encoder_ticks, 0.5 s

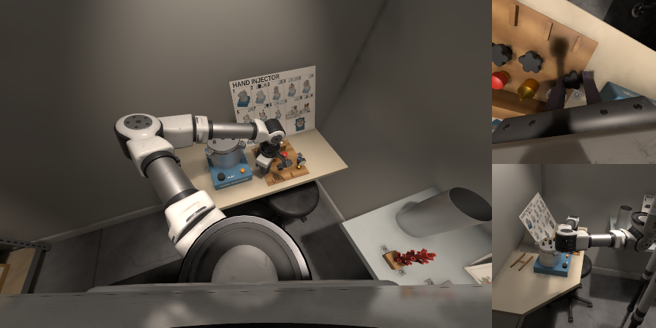R joints -46 95 105 122 93 75 -131, 630 -94 26, 0 0 -100, -82 58 0, 30. Torso joints 646. Base. Head -1 55. Camera 242 -1 623, 57 -1 -82, -2 -100 0
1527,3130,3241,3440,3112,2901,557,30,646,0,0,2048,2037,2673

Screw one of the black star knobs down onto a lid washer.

1476,3208,3094,3452,2971,2980,546,0,645,0,0,2048,2036,2673
